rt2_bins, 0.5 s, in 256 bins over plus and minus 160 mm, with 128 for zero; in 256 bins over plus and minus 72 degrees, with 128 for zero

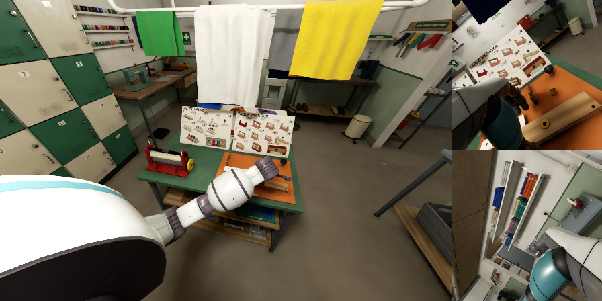R 397 -562 411, 91 39 15, 39 -92 3, 119, tips 21 -14 152, 30 130 154, 6 130 155. L 711 234 105, 10 11 -99, -91 -39 -14, 72, tips 21 -12 154, 30 -104 155, 5 -105 155. Base. Head 37 39. Camera 134 52 749, 62 47 -63, 61 -79 0

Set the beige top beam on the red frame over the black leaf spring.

0 128 128 128 128 128 128 0 128 128 128 128 128 128 128 128 128 159 93 114 123 140 128 100 128 128 128 128 128 128 128 128 128 128 128 128 128 128
